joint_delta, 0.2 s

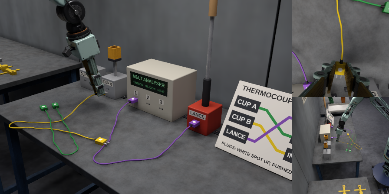R joints 51 42 108 -4 16 4, 548 -649 90, 15 -21 -97, 79 62 -1, 25. Torso joints 167. Base. Camera -662 -993 585, 91 11 -39, 11 -99 0

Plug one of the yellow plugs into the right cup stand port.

R486512487604497329475 B500500500
